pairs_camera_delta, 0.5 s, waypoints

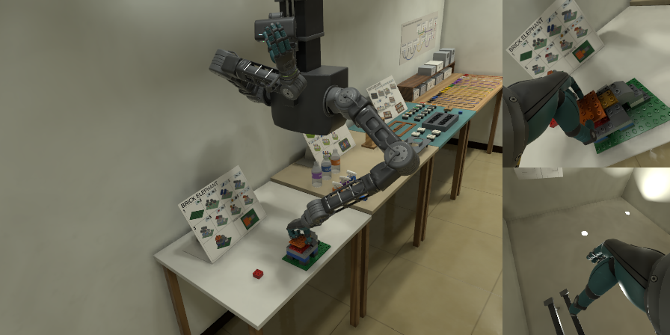R 53 -426 1207, -47 -86 -21, 7 19 -98, 96, tips 15 -12 123, 21 106 124, 4 106 125, -13 107 122. L 203 308 1600, 10 89 44, 74 23 -63, 34, tips 15 -13 110, 16 -78 109, 7 -45 63, -11 -43 55. Base. Camera 1862, -11 -89 -44

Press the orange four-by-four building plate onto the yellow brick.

R: position x=+0 y=+0 z=+0 rotation rx=-0.1 ry=-0.3 rz=-0.3 thumb thumb_x=+0 thumb_y=+0 thumb_z=+0 | L: position x=-1 y=+3 z=+3 rotation rx=-0.2 ry=-0.2 rz=-0.8 grip=-16 thumb thumb_x=+0 thumb_y=-9 thumb_z=-1 index index_x=+0 index_y=+7 index_z=-1 middle middle_x=+0 middle_y=+1 middle_z=+1 ring ring_x=+0 ring_y=+0 ring_z=+0 | base forward=+0 left=+0 turn_left=+0.0
